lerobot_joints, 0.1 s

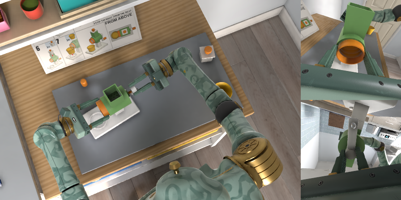R joints 30 22 -13 55 149 -107 87, 491 -165 993, 6 100 -2, -88 4 -47, 24. L joints 36 -2 -11 60 112 -104 126, 499 -21 999, -9 -96 -26, -100 9 0, 65. Torso joints 439. Base. Camera 109 57 2292, 23 -18 -96, -61 -79 0
{"right_j1.pos": 30.4, "right_j2.pos": 21.5, "right_j3.pos": -13.4, "right_j4.pos": 54.9, "right_j5.pos": 149.0, "right_j6.pos": -107.3, "right_j7.pos": 86.5, "right_grip.pos": 22, "left_j1.pos": 35.9, "left_j2.pos": -1.8, "left_j3.pos": -10.5, "left_j4.pos": 59.5, "left_j5.pos": 111.6, "left_j6.pos": -104.1, "left_j7.pos": 126.0, "left_grip.pos": 59, "t1.pos": 438.5, "forward.pos": 0.0, "left.pos": 0.0, "turn_left.pos": 0.0}

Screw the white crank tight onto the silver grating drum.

{"right_j1.pos": 30.4, "right_j2.pos": 22.0, "right_j3.pos": -12.8, "right_j4.pos": 54.4, "right_j5.pos": 150.0, "right_j6.pos": -108.7, "right_j7.pos": 85.5, "right_grip.pos": 0, "left_j1.pos": 35.8, "left_j2.pos": -1.8, "left_j3.pos": -10.5, "left_j4.pos": 59.6, "left_j5.pos": 111.8, "left_j6.pos": -104.1, "left_j7.pos": 126.1, "left_grip.pos": 50, "t1.pos": 438.6, "forward.pos": -0.1, "left.pos": -0.1, "turn_left.pos": 0.0}
